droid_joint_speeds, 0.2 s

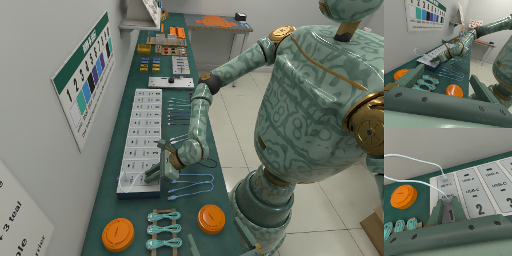R joints 65 1 -99 71 34 -83 122, 568 34 68, 77 -2 -64, -5 -100 -3, 23. L joints 3 52 4 94 157 -92 123, 408 312 227, 22 -95 -21, -97 -23 -1, 110. Torso joints 381. Base. Camera 532 495 717, -17 -73 -66, -99 15 9

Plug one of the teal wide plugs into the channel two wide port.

[0.02, 0.13, 0.07, 0.34, 0.13, -0.24, 0.00, 0.79, -0.01, 0.00, 0.01, 0.01, 0.00, 0.01, 0.00, 0.00, 0.000, 0.000, 0.000, 0.00]
